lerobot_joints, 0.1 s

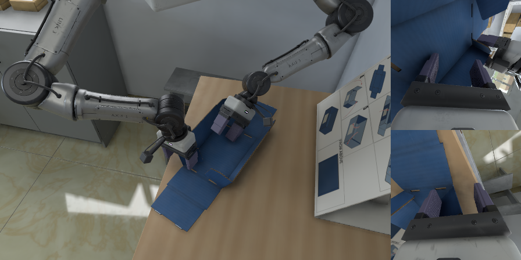R joints 45 52 -79 116 50 -74 -53, 400 -229 36, 9 5 -99, -88 -47 -11, 70. L joints 59 24 -109 107 8 -29 -51, 385 -75 45, 27 -75 -61, -6 -64 76, 68. Torso joints 425. Camera 869 -386 733, -59 26 -76, 44 90 -4
{"right_j1.pos": 44.6, "right_j2.pos": 52.2, "right_j3.pos": -79.1, "right_j4.pos": 115.7, "right_j5.pos": 50.5, "right_j6.pos": -74.3, "right_j7.pos": -53.1, "right_grip.pos": 75, "left_j1.pos": 58.6, "left_j2.pos": 23.7, "left_j3.pos": -108.8, "left_j4.pos": 107.0, "left_j5.pos": 7.9, "left_j6.pos": -28.9, "left_j7.pos": -50.6, "left_grip.pos": 72, "t1.pos": 425.3}

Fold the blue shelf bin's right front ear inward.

{"right_j1.pos": 44.6, "right_j2.pos": 52.3, "right_j3.pos": -79.1, "right_j4.pos": 115.9, "right_j5.pos": 50.6, "right_j6.pos": -74.4, "right_j7.pos": -53.1, "right_grip.pos": 75, "left_j1.pos": 57.1, "left_j2.pos": 23.5, "left_j3.pos": -108.3, "left_j4.pos": 105.8, "left_j5.pos": 6.4, "left_j6.pos": -28.4, "left_j7.pos": -50.6, "left_grip.pos": 74, "t1.pos": 424.4}
